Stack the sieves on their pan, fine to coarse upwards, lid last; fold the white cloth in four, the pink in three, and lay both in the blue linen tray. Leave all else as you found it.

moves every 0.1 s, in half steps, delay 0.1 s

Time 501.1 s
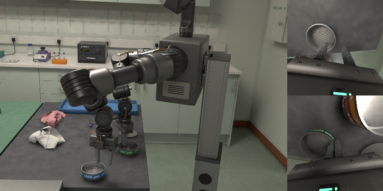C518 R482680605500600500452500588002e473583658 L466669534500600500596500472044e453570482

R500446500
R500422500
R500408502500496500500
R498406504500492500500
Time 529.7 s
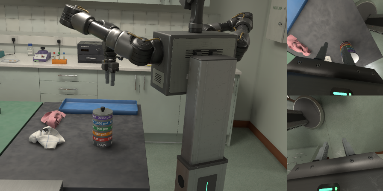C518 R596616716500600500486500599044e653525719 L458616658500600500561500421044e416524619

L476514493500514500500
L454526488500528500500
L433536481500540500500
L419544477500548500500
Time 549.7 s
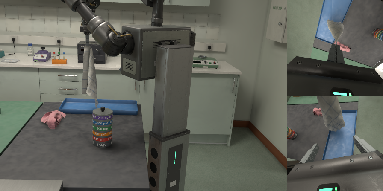C518 R468619751432567471461500592109e563559810 L414574728501600500522500403002e399494667

hold
hold
hold
hold
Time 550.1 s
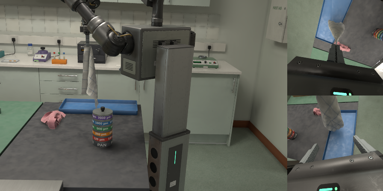C518 R468619751432567471461500592109e563559810 L414574728501600500522500403002e399494667

hold
hold
hold
hold
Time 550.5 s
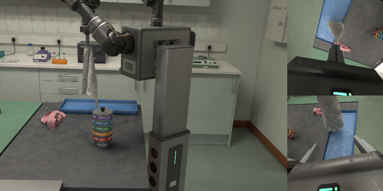C518 R468619751432567471461500592109e563559810 L414574728501600500522500403002e399494667

hold
hold
hold
hold
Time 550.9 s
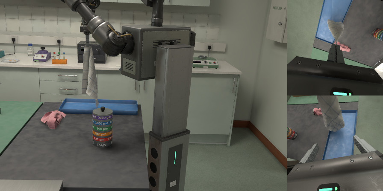C518 R468619751432567471461500592109e563559810 L414574728501600500522500403002e399494667

hold
hold
hold
hold
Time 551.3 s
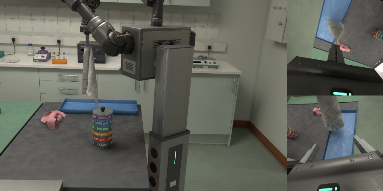C518 R468619751432567471461500592109e563559810 L414574728501600500522500403002e399494667

hold
hold
hold
hold
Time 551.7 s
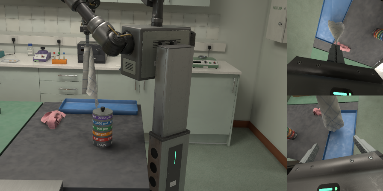C518 R468619751432567471461500592109e563559810 L414574728501600500522500403002e399494667

hold
hold
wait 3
L500500500500504500500
L500500500500510500500
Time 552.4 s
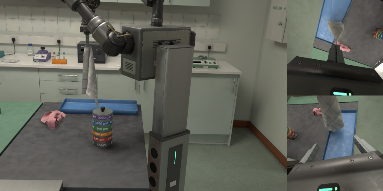C518 R468619751432567471461500592109e563559810 L414574728501600500522500403002e399494667

L500498500500518500500
L500498500500524500500
L500498500500532500500
L500498500500536500500
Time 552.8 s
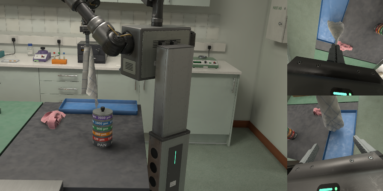C518 R468619751432567471461500592109e563559810 L414574728501600500507500400002e399493667

L502498500500536500500
L502498500500538500500
L500500500500538500500
L500500500500538500500
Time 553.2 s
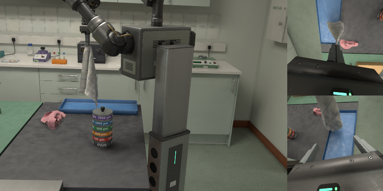C518 R468619751432567471461500592109e563559810 L414574728501600500479500402002e400493667

L500498500500538500500e510490498
L500498500500538500500
L500498502500536500500
L500498502500538500500
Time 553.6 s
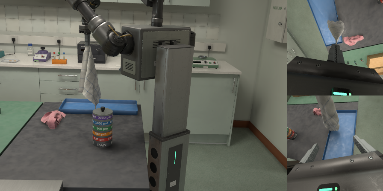C518 R468619751432567471461500592109e563559810 L414574728501600499452500412002e402491667

L500498500500538500500
L500500500500536500500
L500500500500536500500
L502498500500538500500
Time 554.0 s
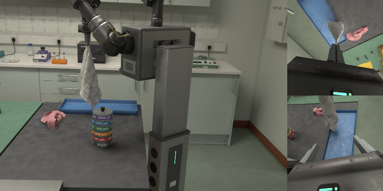C518 R468619751432567471461500592109e563559810 L414574729500600499429500429002e403491668

L502498500500538500500
L500498500500536500500
L500498500500536500500e508490496
L500500500500538500500
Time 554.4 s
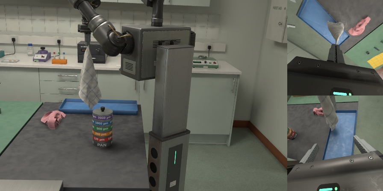C518 R468619751432567471461500592109e563559810 L414574729500600499414500449002e403490668

L500500500500538500500
L500498500500536500500
L500498500500536500500
L500498500500538500500
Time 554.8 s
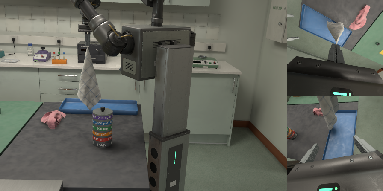C518 R468619751432567471461500592109e563559810 L414573729500600499402500478002e405488667

L500498500500538500500
L500498500500536500500
L500500500500538500500
L500500502500538500500e494504500
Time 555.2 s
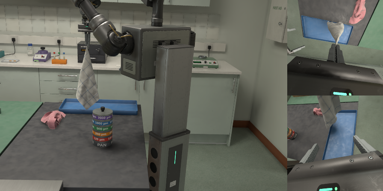C518 R468619751432567471461500592109e563559810 L414573729500600499400500507002e406487667

L500498502500536500500
L500498500500536500500
L500498500500538500500
L502498500500538500500
